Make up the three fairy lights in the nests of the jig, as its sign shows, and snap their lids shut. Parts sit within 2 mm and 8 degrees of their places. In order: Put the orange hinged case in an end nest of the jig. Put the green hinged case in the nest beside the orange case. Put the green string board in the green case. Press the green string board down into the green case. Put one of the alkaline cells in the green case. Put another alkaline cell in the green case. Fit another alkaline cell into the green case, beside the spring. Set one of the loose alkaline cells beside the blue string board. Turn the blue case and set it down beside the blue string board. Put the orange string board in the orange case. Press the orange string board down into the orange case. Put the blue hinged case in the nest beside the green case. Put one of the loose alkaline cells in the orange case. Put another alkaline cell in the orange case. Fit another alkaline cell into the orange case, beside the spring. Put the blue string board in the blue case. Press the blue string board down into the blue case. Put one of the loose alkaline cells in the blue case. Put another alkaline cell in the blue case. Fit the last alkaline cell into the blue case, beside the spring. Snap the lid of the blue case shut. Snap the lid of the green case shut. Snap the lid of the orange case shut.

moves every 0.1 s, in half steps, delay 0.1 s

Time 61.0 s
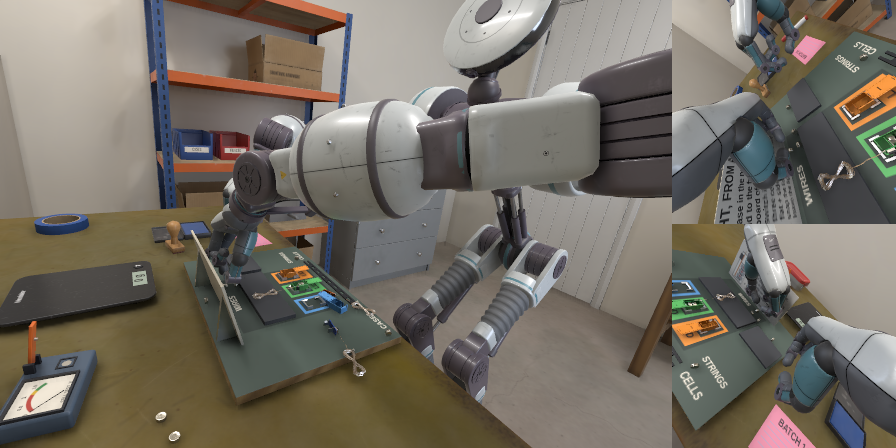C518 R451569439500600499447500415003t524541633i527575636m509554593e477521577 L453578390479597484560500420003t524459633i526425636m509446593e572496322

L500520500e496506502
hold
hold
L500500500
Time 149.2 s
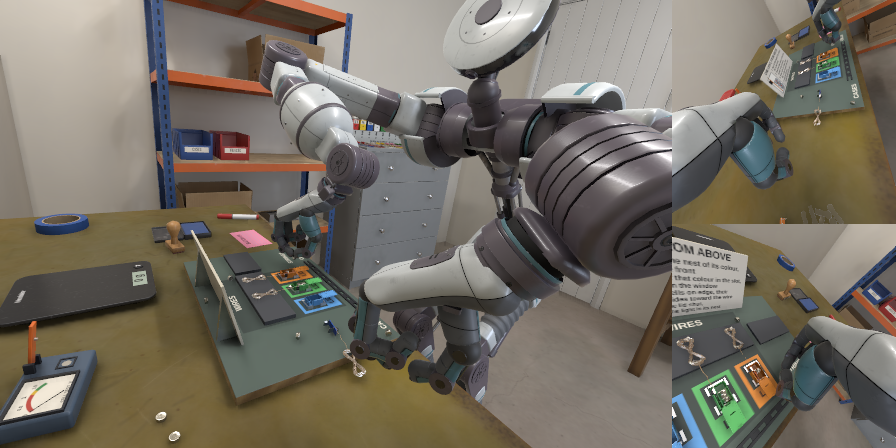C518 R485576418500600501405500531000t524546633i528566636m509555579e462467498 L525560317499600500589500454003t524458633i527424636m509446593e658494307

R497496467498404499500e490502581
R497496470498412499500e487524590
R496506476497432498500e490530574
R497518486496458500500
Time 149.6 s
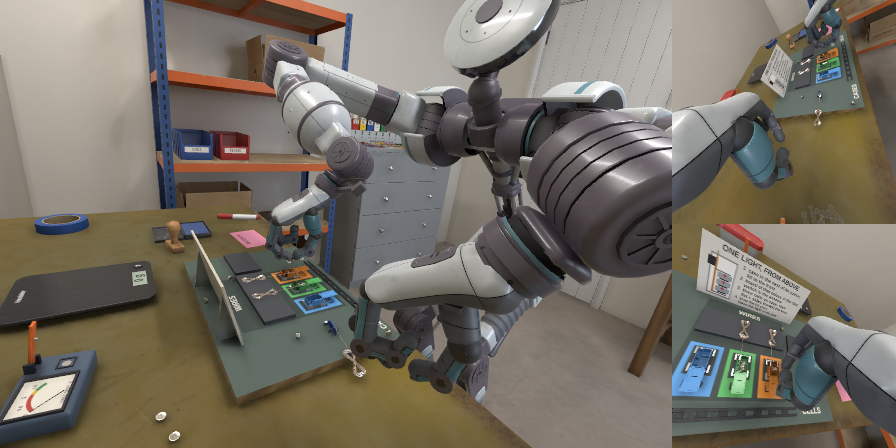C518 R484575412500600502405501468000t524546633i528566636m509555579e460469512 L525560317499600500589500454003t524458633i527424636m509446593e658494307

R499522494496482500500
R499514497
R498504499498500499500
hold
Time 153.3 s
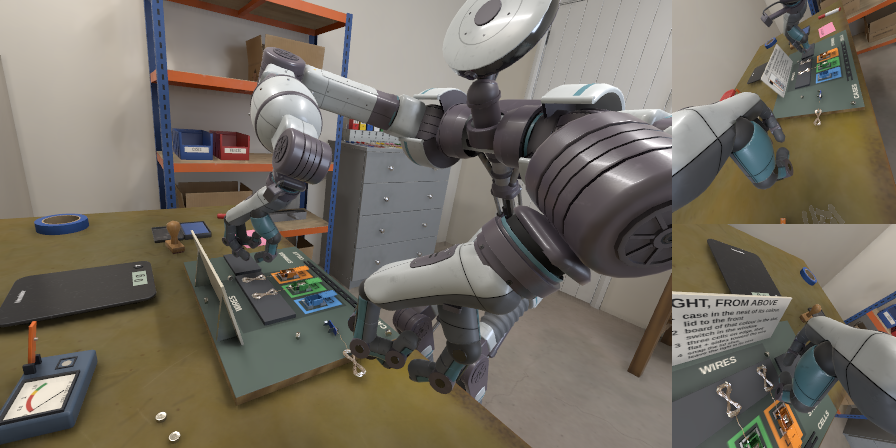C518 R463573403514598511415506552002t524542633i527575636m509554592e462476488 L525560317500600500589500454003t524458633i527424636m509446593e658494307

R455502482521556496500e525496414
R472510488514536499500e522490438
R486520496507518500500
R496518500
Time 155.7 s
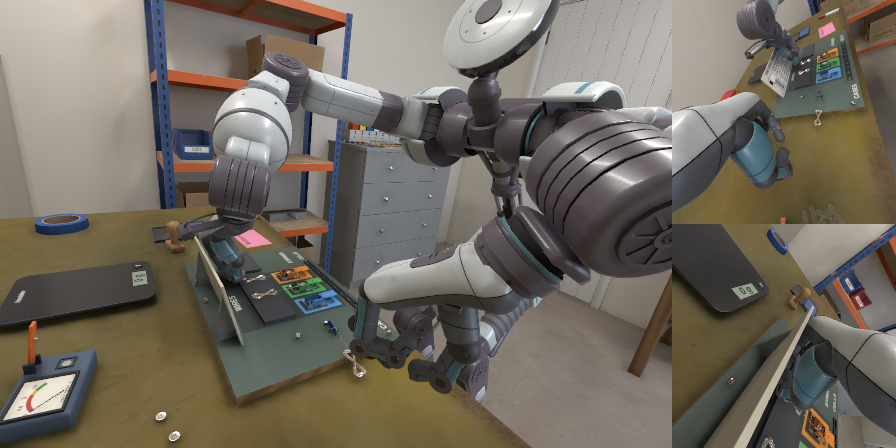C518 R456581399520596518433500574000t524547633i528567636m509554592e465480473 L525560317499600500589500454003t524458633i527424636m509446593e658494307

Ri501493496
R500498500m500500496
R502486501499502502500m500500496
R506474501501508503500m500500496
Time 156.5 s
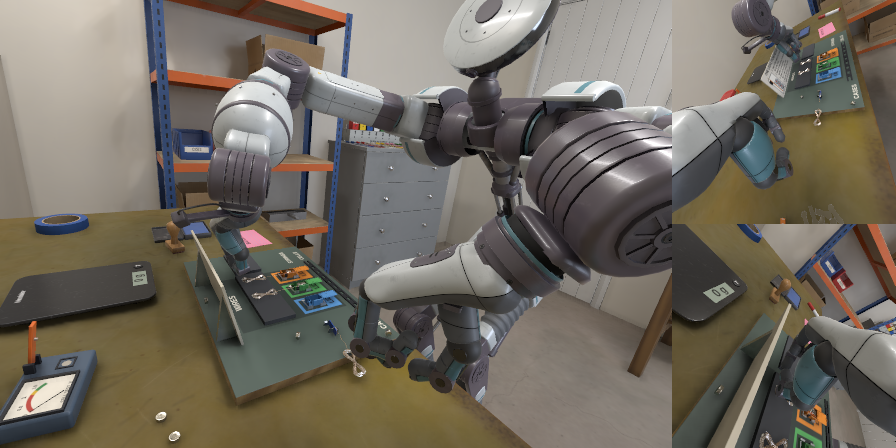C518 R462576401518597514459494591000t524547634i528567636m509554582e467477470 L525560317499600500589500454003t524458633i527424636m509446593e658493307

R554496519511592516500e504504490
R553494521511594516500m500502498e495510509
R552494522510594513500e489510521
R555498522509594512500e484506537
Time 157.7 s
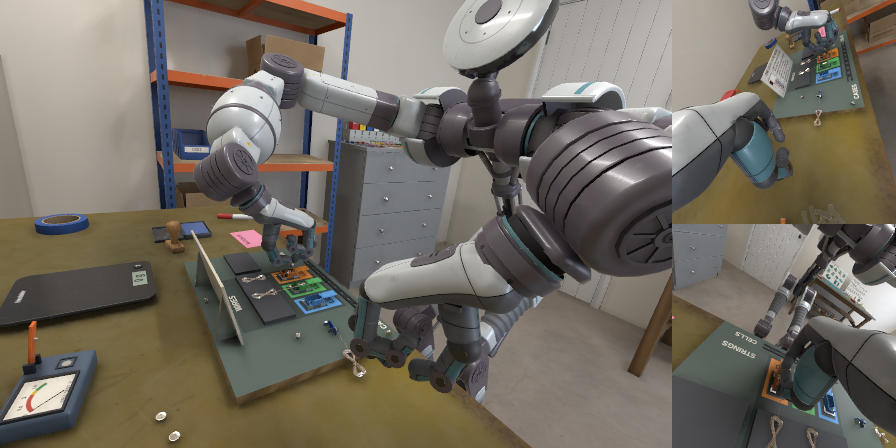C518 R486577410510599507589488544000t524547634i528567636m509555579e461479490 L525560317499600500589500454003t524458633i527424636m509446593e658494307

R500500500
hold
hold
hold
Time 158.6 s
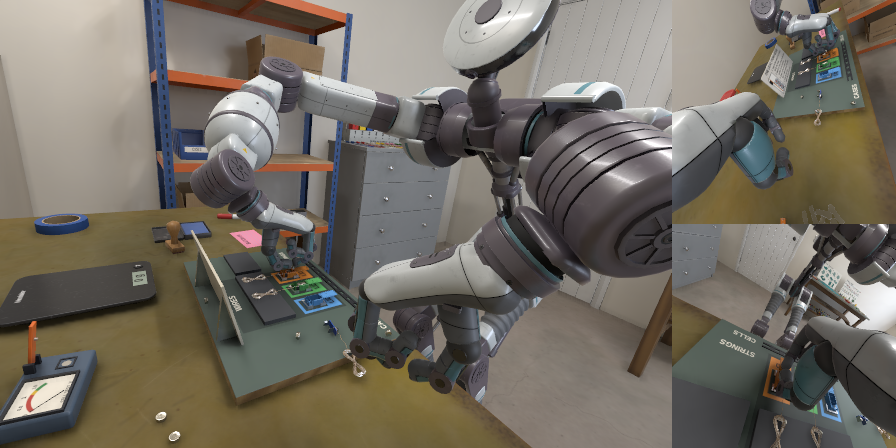C518 R486578410513599508589485542000t524546634i528567635m509555579e461481489 L525560317499600500589500454003t524458633i527424636m509446593e658494307

R502502501493500512500
R503500502491500515500
R503502502491500515500
R503504502492500514500
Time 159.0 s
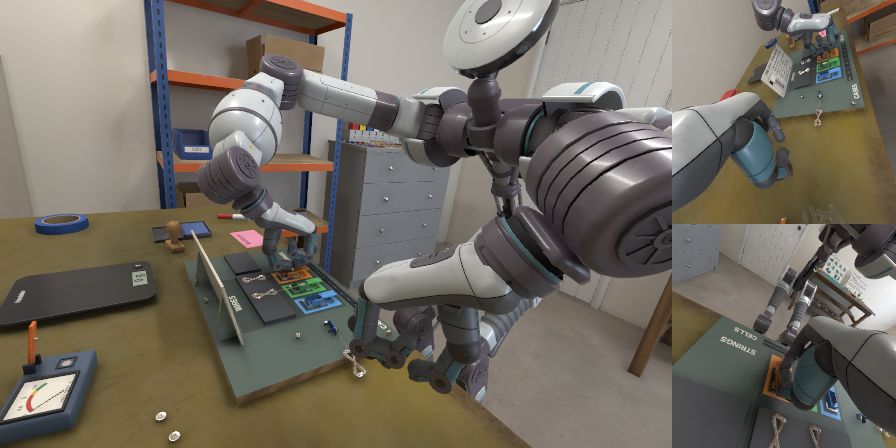C518 R486579409505600503590494543000t524546634i528567635m509555579e461477492 L525560317499600500589500454003t524458633i527424636m509446593e658494307

R503504502491500511500i501494497
R501504503
hold
R500502500500500500500
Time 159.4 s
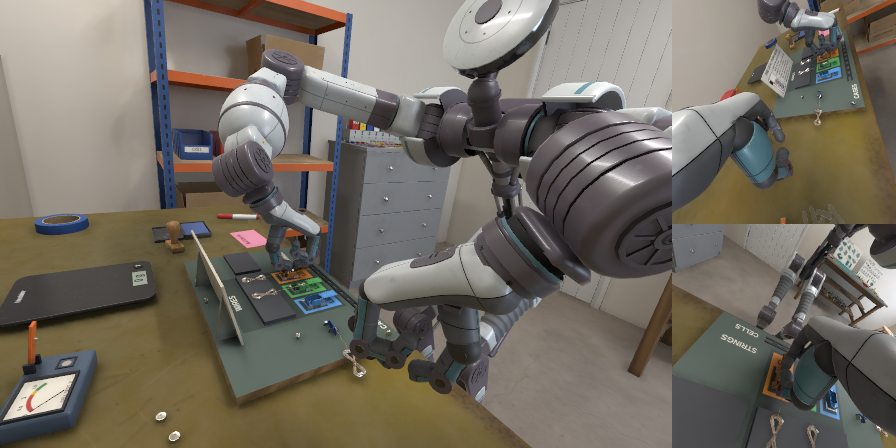C518 R487580410499600498590502543000t524546633i528567636m509555579e460476494 L525560317499600500589500454003t524458633i527424636m509446593e658494307

Rt501506497i501495498
R500500500t500502499i500498499
Rt500499500i500501500
hold
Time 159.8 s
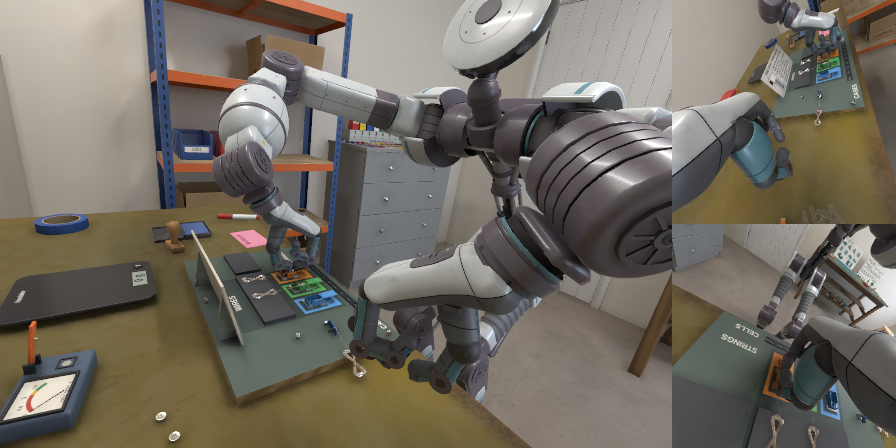C518 R487580410499600498590502543000t524546634i528567636m509555579e460476494 L525560317499600500589500454003t524458633i527424636m509446593e658494307

Rt500498500i500502500
Rt500497500i499505500m500499504
Rt500494500i499507500m500499508
Rt500496500m500498509
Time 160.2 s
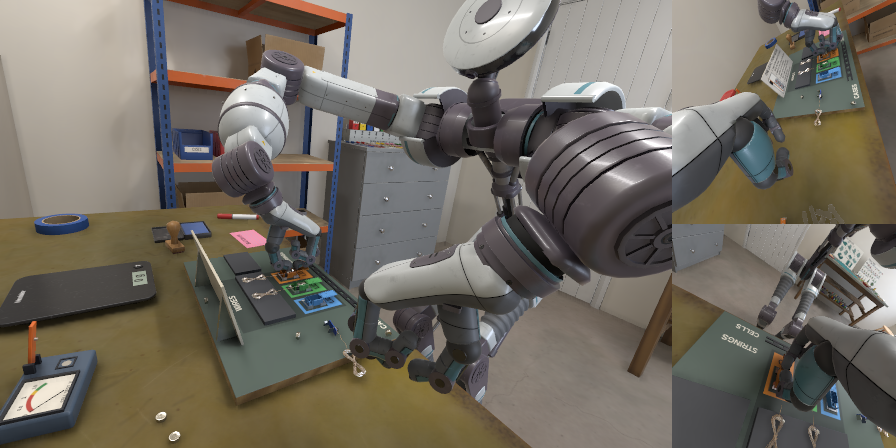C518 R486580410499600498590502543000t524544634i527570636m509555581e460476494 L525560317499600500589500454003t524458633i527424636m509446593e658494307

Rt500498500m500500508
Rm500500506
hold
Rm500500503
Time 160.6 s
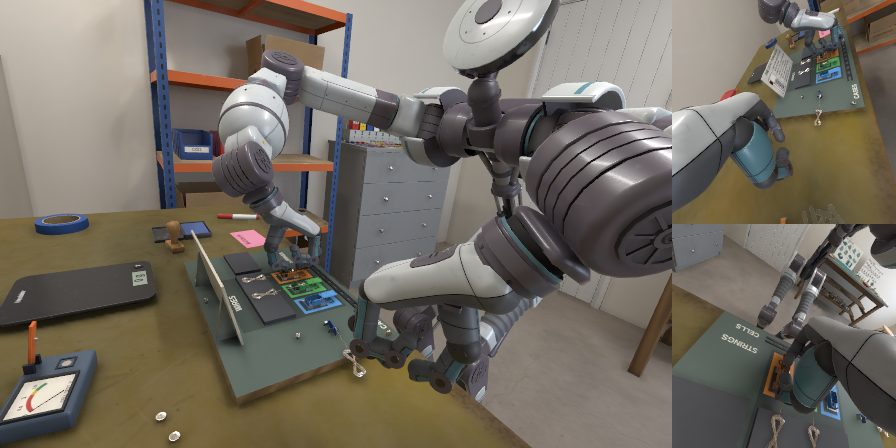C518 R486580410499600498590502543003t524541634i527575636m509554591e460476494 L525560317499600500589500454003t524458633i527424636m509446593e658494307

hold
hold
R500492500501500498500e502492497
R500486500503500495500
R506486501509500489500
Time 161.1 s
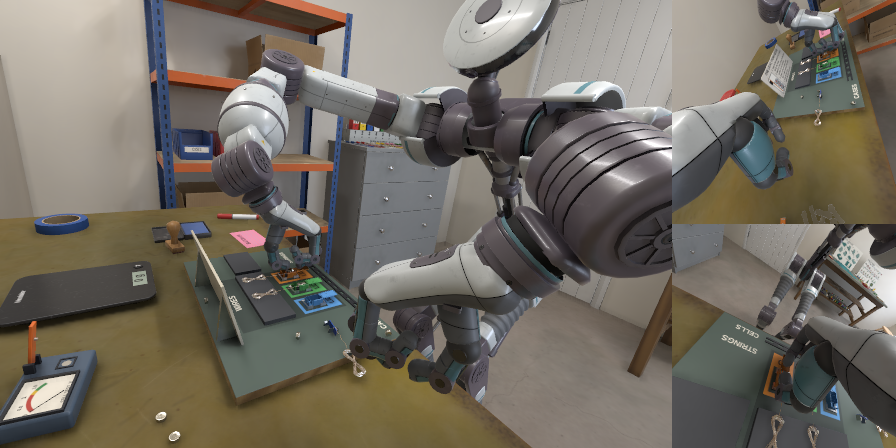C518 R486578410500600499590500543003t524541634i527575636m509554593e461475493 L525560317499600500589501454003t524458633i527424636m509446593e658493307

R514498504512500484500
R511506502507500488500
R504510500503500495500
R502512501
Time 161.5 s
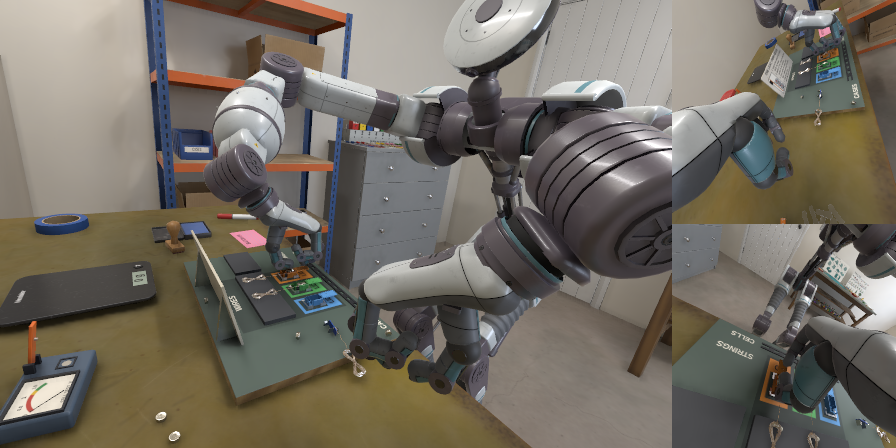C518 R489579410508600504590491543003t524541634i527575636m509554593e461478491 L525560317499600500589500454003t524458633i527424636m509446593e658493307

R500512500
hold
hold
hold
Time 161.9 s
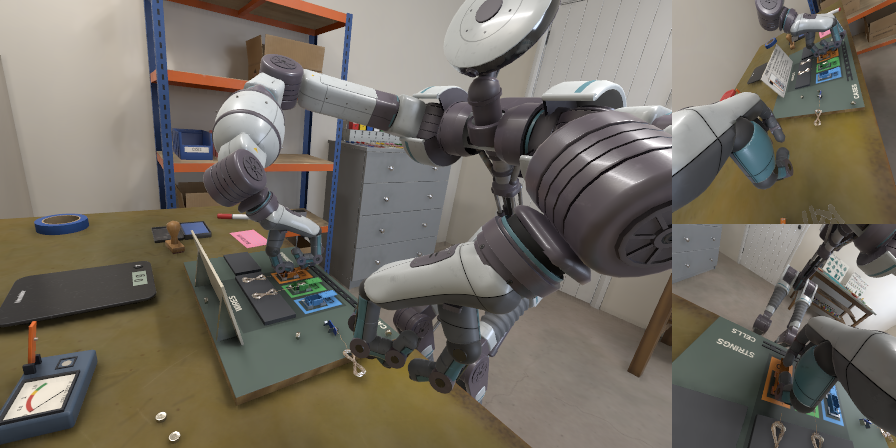C518 R489580410508600505590491543002t524541633i527575636m509554593e460479491 L525560317499600500589500454003t524458633i527424636m509446593e658493307

R501486498t501500500
R502474492
R512470472499502502500
R525480447499504502500e510490461
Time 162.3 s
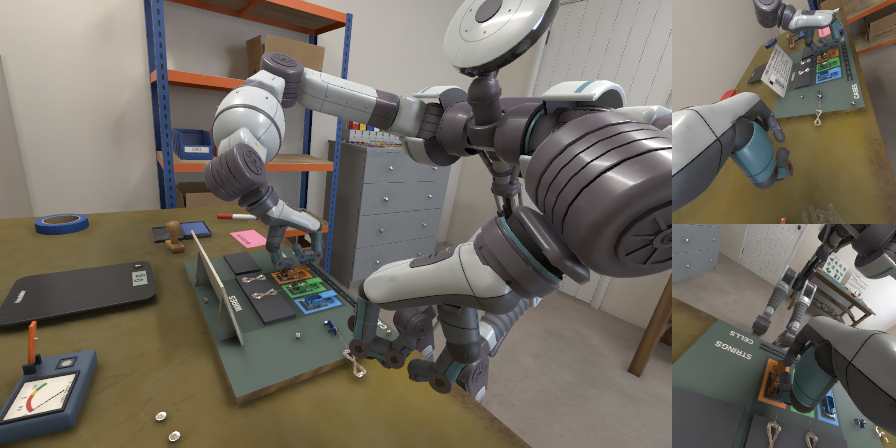C518 R489576408507600504590492542002t525541633i527575636m509554593e461477490 L525560317499600500589500454003t524458633i527424636m509446593e658493307

R538488420498506503500e519494432
R544492402498506503500e522496418
R546492394497506505500
R546492394497506505500
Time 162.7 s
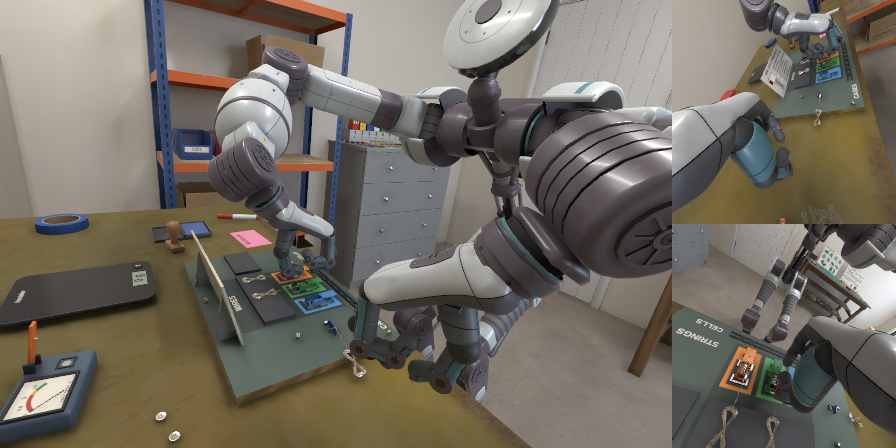C518 R498574390505600503592494539002t525541633i527575636m509554593e465476474 L525560317500600500589500454003t524458633i527424636m509446593e658494307

R548494396497508505500
R548494396495508504500
R544496405495506504500e537504424
R537498417495504504500
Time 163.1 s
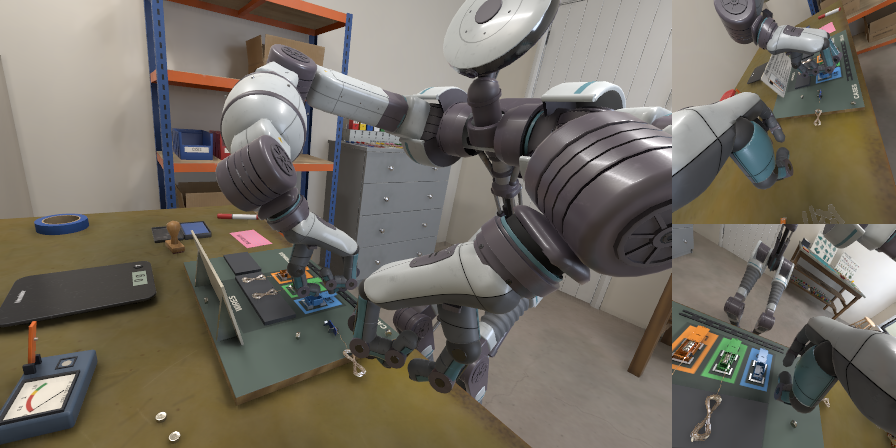C518 R507573369502600502594497534002t525541633i527575636m509554593e473478457 L525560317500600500589500454003t524458633i527424636m509446593e658494307

R524510446
R512520472496502502500
R501518494497502501500
R498508499
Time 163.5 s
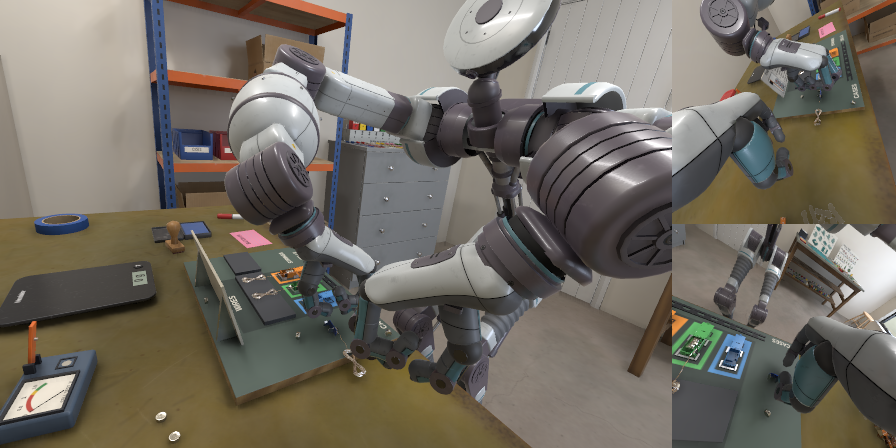C518 R511576362501600500594499533002t525541633i527575636m509554593e476480451 L525560317499600500589500454003t524458633i527424636m509446593e658494307

hold
hold
R500512504
R498526508
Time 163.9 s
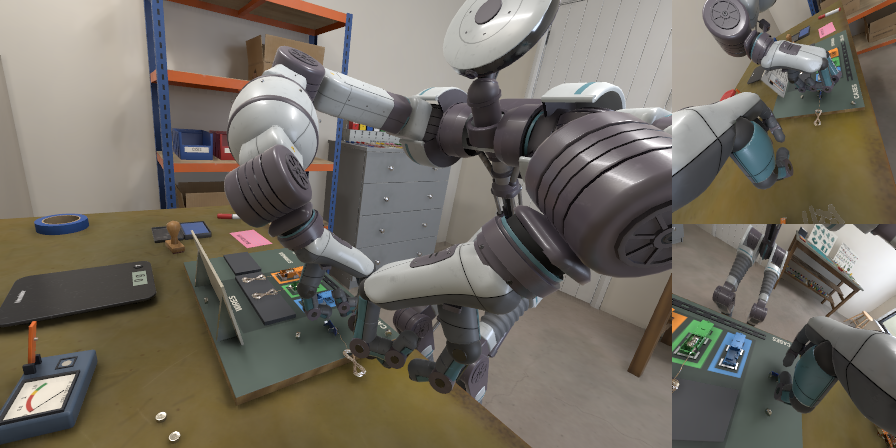C518 R511576362501600500594499533002t525541633i527575636m509554593e476481451 L525560317499600500589500454003t524458633i527424636m509446593e658494307

R496530510
R497522505
hold
R502504501
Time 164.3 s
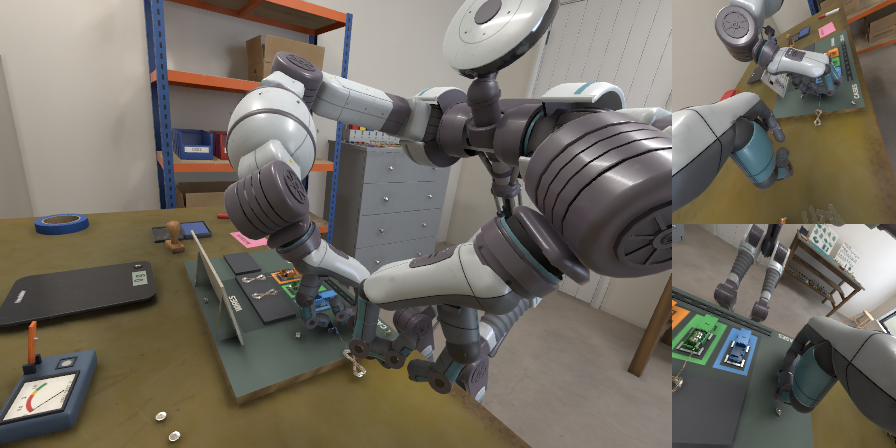C518 R510581363501600500595499533002t525541633i527575636m509554593e475483452 L525560317499600500589500454003t524458633i527424636m509446593e658494307

hold
Rt500503500i501496500
Rt500505500i501495500
Ri501495500
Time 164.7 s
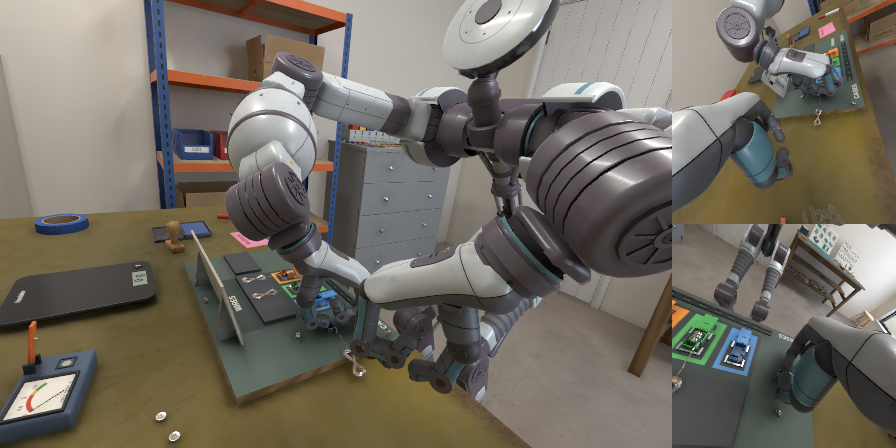C518 R510581363501600500595499533000t525544633i527572636m509554593e475483452 L525560317499600500589500454003t524458633i527424636m509446593e658494307

Rt499504500i500495500
Rt499503500i500495500
Rt499503500
Rt500504500
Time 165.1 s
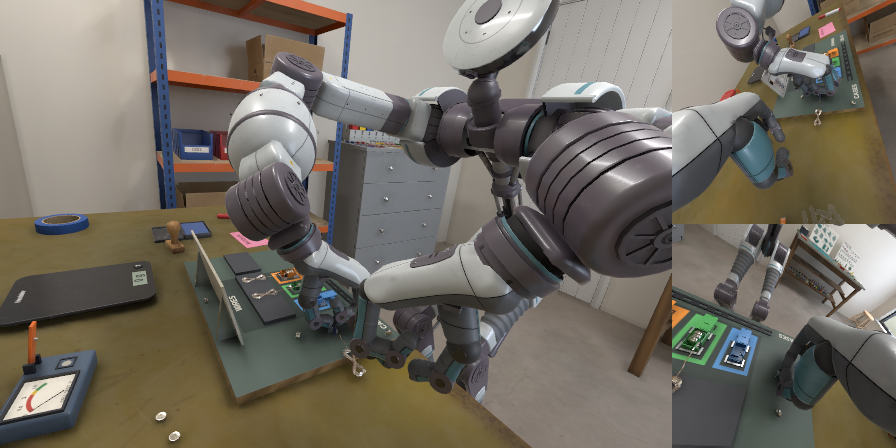C518 R510581363501600500595499533000t524549633i528566636m509554593e475483452 L525560317499600500589500454003t524458633i527424636m509446593e658494307

Rt501501499i501498499
Rt502506496i502492495m500500497
Rt501503498i501495497m500499496
Rt500501500i500497499m500499496
Rt501508497i501492496m500500496
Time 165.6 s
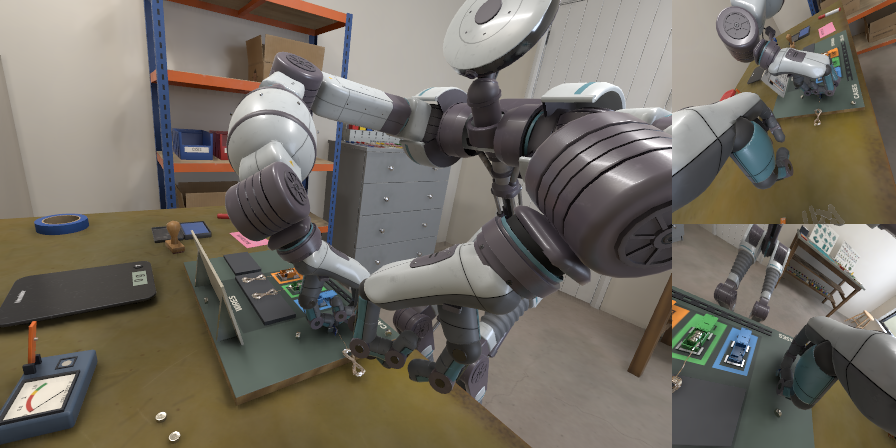C518 R510581363501600500595499533000t524549633i528565635m509553589e475483452 L525560317499600500589500454003t524458633i527424636m509446593e658494307

Rt502514492i503486491m500500496
R501492498t503518489i504483488m500500496
R502478497m500500496
R505456489m500500496
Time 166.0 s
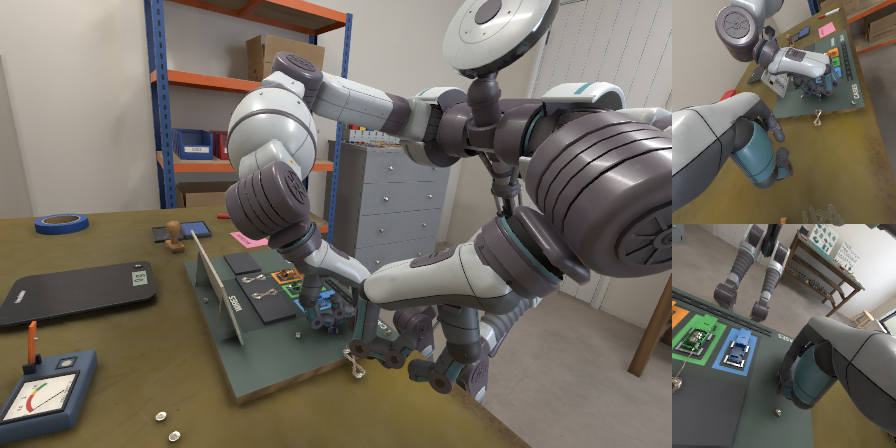C518 R510579363501600500595499533000t524549633i528565636m509553584e475482452 L525560317499600500589500454003t524458633i527424636m509446593e658494307

R510436480m500500496
R514426469m500501497e520458482
R518426464500502500500
R511438471500514500500
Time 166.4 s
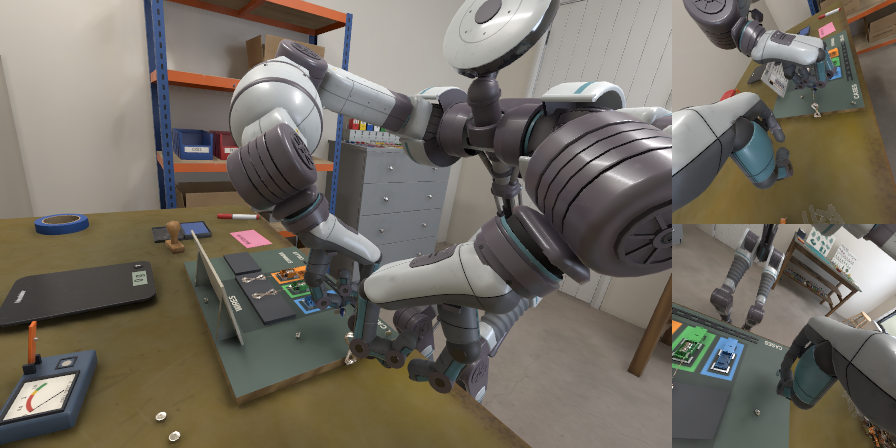C518 R513565357501600499595499532000t524549633i528565636m509554580e479475449 L525560317499600500589500454003t524458633i527424636m509446593e658493307

R497464493499530502500m500502498
R475484518496552502500
R460496539496574502500
R451502550494588501500
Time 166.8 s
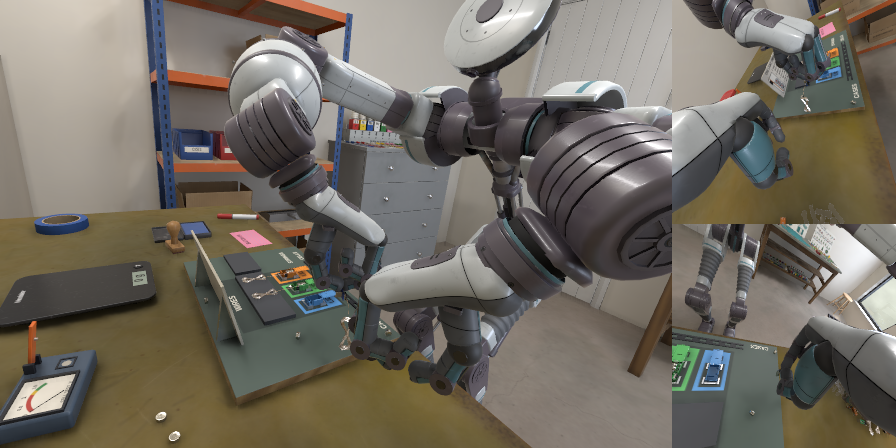C518 R510560359498600499600502500000t524549633i528565636m509556579e474469460 L525560317499600500589501454003t524458633i527424636m509446593e658493307

R450502551490594501500e462438634
R450502551490596501500
R449502553490596501500e486436623
R452502551488590500500e492448608
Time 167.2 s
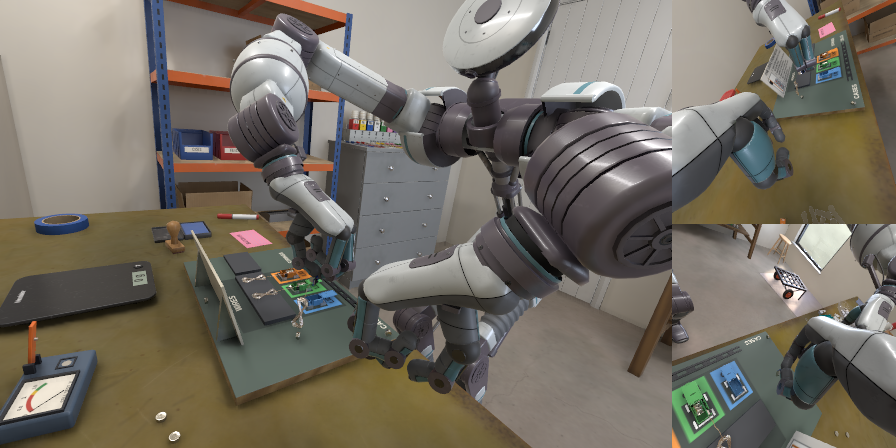C518 R499561369495600497578502438000t524549633i528565636m509556578e469455484 L525560317499600500589501454003t524458633i527424636m509446593e658494307

R460504546488580500500e506442581
R472510534491560499500e521438539
R486524522494536499500e522454502
R506536518497516501500e516476486
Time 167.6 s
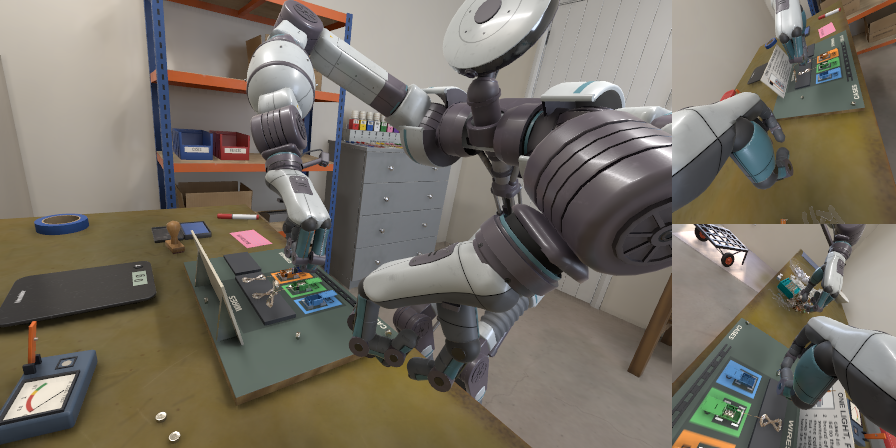C518 R493563376494600493545497411000t524549633i528565636m509556578e471445494 L525560317499600500589500454003t524458633i527424636m509446593e658494307

R521540520499506502500
R532540524
R535542524
R531542519
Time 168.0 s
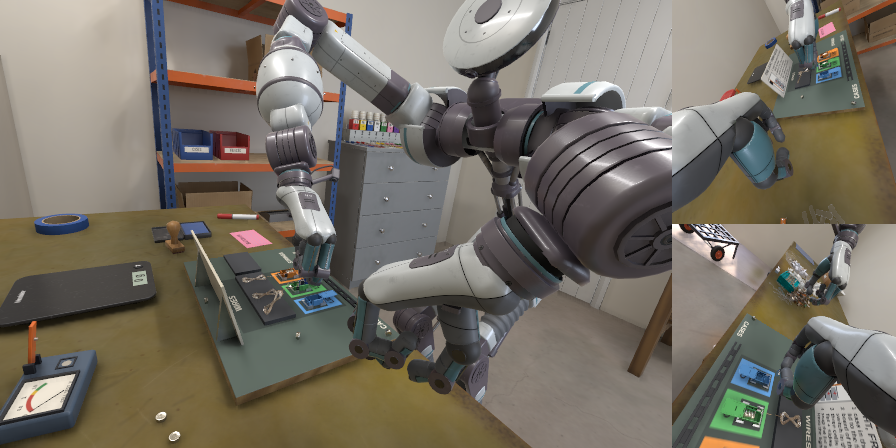C518 R498572380493599493542497409000t524549633i528565636m509556578e474442490 L525560317499600500589500454003t524458633i527424636m509446593e658494307

R520540513
R510530506
hold
hold
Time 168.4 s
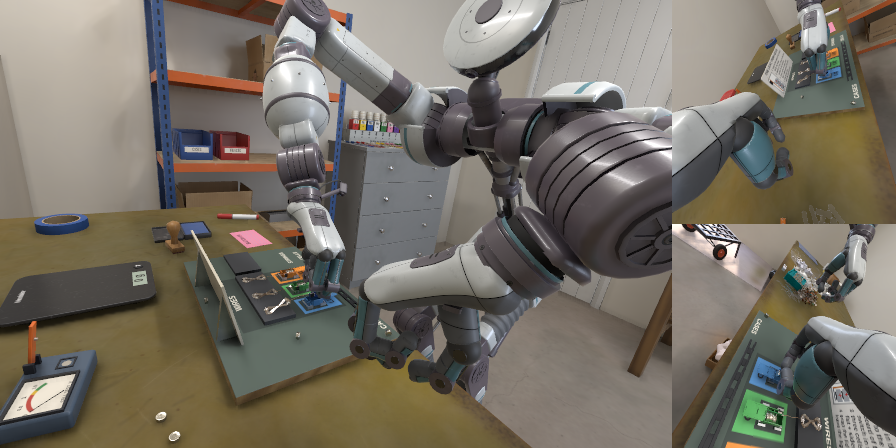C518 R501578382493600493542497410000t524549633i528565636m509556578e475442485 L525560317500600500589500454003t524458633i527424636m509446593e658494307

hold
hold
hold
R497502498502500497500
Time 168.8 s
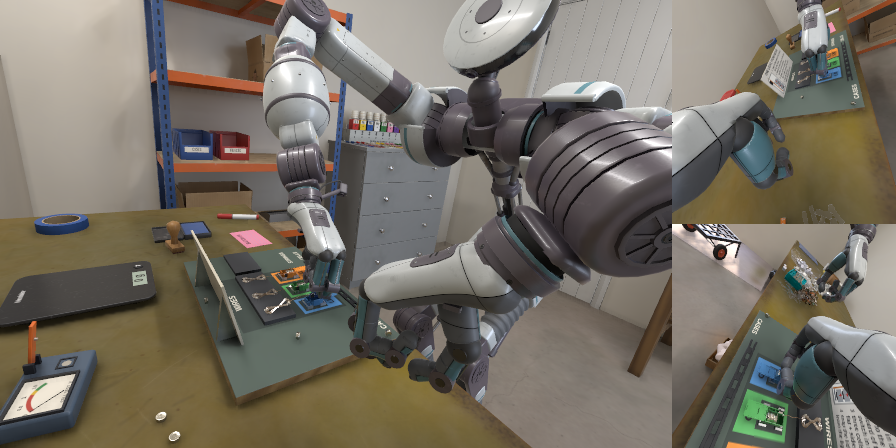C518 R501578382493600493542497410000t524549633i528565636m509556578e475442485 L525560317499600500589500454003t524458633i527424636m509446593e658494307

R497504498503502495500
R497506498
R499504497
R503504499
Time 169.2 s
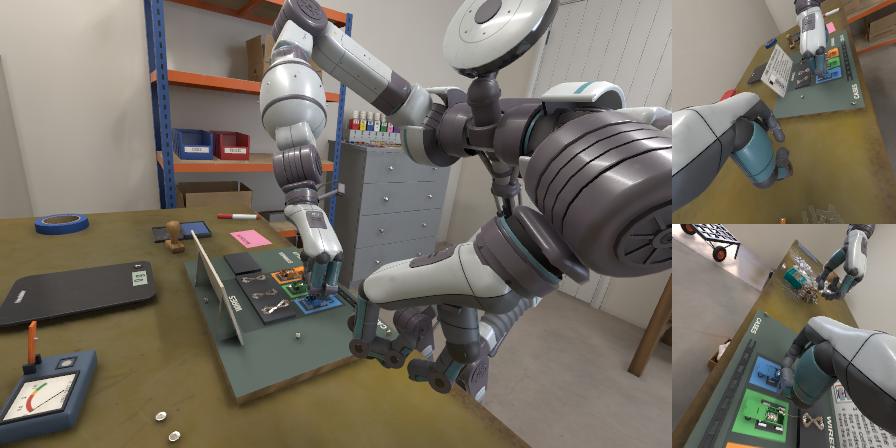C518 R500578382495600495542497409000t524549633i528565636m509556578e473445486 L525560317499600500589500454003t524458633i527424636m509446593e658494307

R503504502
R503504502
R502506501
R500506500
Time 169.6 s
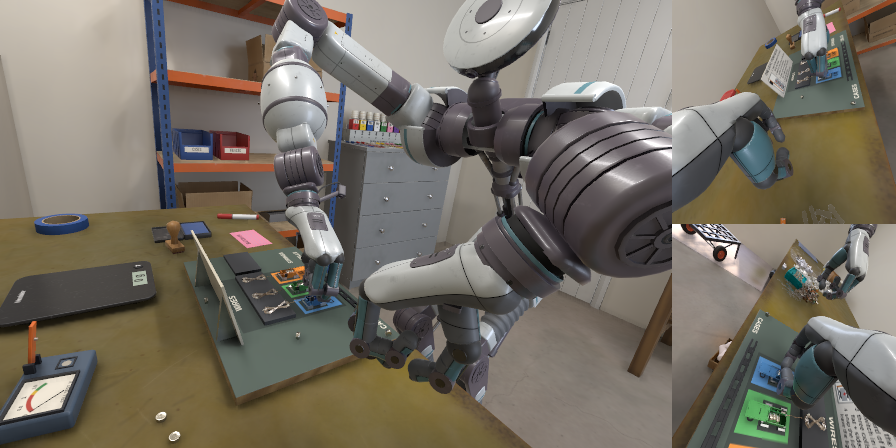C518 R501579382495600495542497409000t524549633i528565636m509556578e473445485 L525560317499600500589500454003t524458633i527424636m509446593e658494307

hold
R500502500
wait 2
Rt502509495i502491494
Rt500499500i500499500
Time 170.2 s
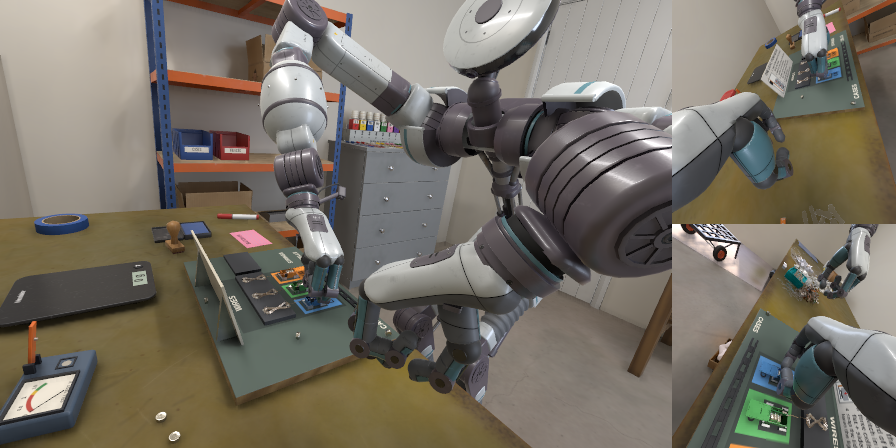C518 R501580382495600495542497409000t524549633i528565636m509556578e473445485 L525560317499600500589500454003t524458633i527424636m509446593e658494307

Ri500501500
Rt500498500i500503500m500499502
Rt500495500i499507500m500499507
Rt500492501i499509500
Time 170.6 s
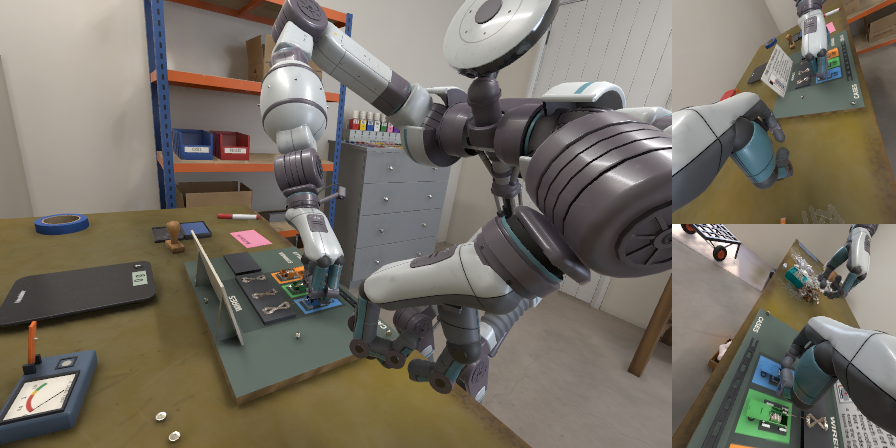C518 R501580382495600495542497409000t524546633i528568636m509555581e473445485 L525560317499600500589500454003t524458633i527424636m509446593e658494307

Rt500494500m500500507
Rt500498500m499500507
Rm499499506
Rm500499505
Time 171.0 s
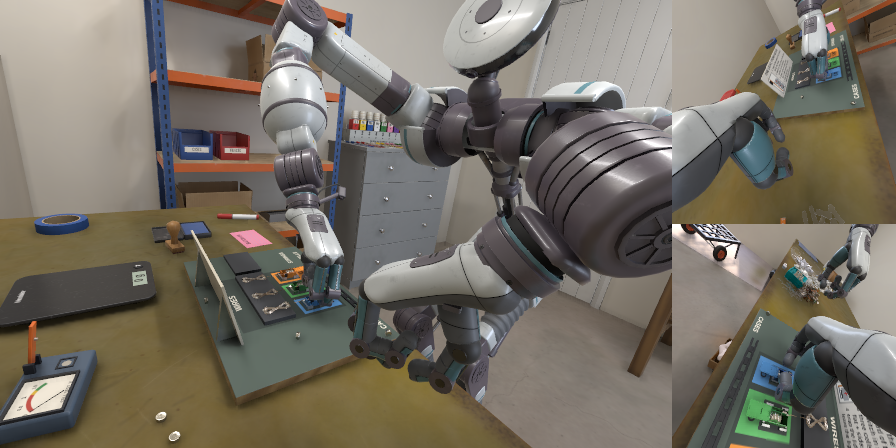C518 R501580382495600495542497409003t524541633i527575636m508555590e473445485 L525560317499600500589500454003t524458633i527424636m509446593e658494307

R498496499504500498500m500500502
R498486499510500492500m500500501
R498484492511500490500
R501490484507500493500
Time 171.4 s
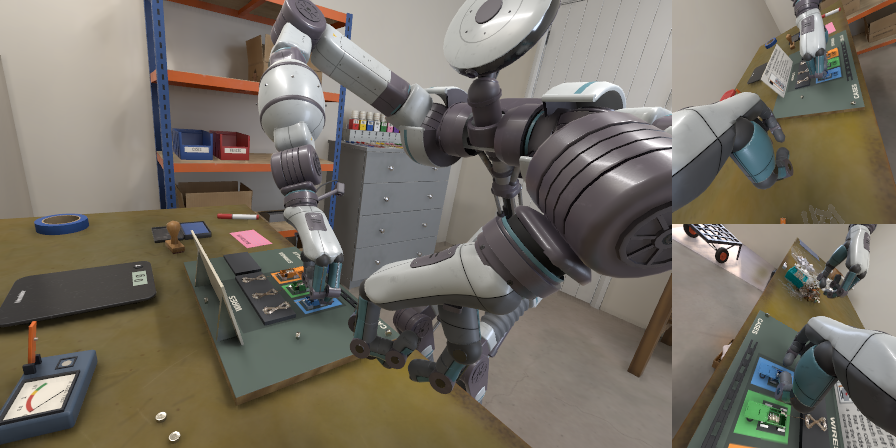C518 R501578381499600499542500409003t524541633i527575636m508554592e471448487 L525560317499600500589500454003t524458633i527424636m509446593e658494307

R503502480
R503510488
R499516497
R499516502
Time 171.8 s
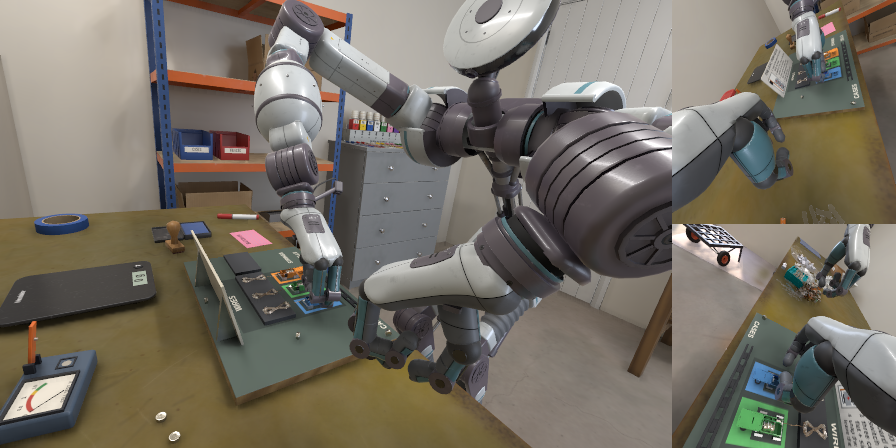C518 R501579379500600501542500409003t524541633i527575636m508554592e471450485 L525560317499600500589500454003t524458633i527424636m509446593e658494307

R499518502
R500516500
R501514498
hold
